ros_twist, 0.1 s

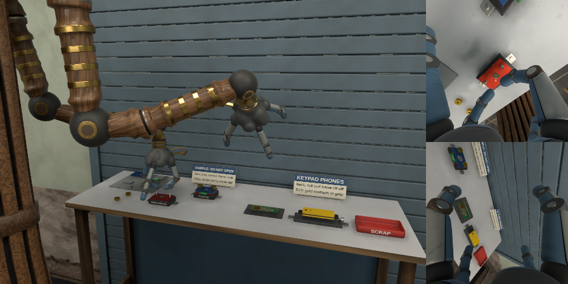R 609 -421 350, 73 34 -59, 64 -63 43, 195, tips 0 -110 179, 109 0 179, 0 109 179, -109 0 179. L 500 -30 64, 0 0 -100, 39 -92 0, 25, tips 0 22 163, 145 0 158, 0 -22 163, -146 0 157. Base. Camera -328 -1056 571, 73 65 -23, 66 -75 0

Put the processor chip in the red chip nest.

right_twist: {linear: {x: 0.000, y: 0.000, z: 0.000}, angular: {x: 0.00, y: 0.00, z: 0.00}}
right_gripper: {position: 0.195}
right_thumb: {thumb_x: 0.000, thumb_y: 0.000, thumb_z: 0.000}
right_index: {index_x: 0.000, index_y: 0.000, index_z: 0.000}
right_middle: {middle_x: 0.000, middle_y: 0.000, middle_z: 0.000}
right_ring: {ring_x: 0.000, ring_y: 0.000, ring_z: 0.000}
left_twist: {linear: {x: 0.001, y: 0.000, z: 0.020}, angular: {x: 0.00, y: 0.00, z: 0.00}}
left_gripper: {position: 0.025}
left_thumb: {thumb_x: 0.000, thumb_y: 0.000, thumb_z: 0.000}
left_index: {index_x: 0.000, index_y: 0.000, index_z: 0.000}
left_middle: {middle_x: 0.000, middle_y: 0.000, middle_z: 0.000}
left_ring: {ring_x: 0.000, ring_y: 0.000, ring_z: 0.000}
cmd_vel: {linear: {x: 0.000, y: 0.000}, angular: {z: 0.00}}
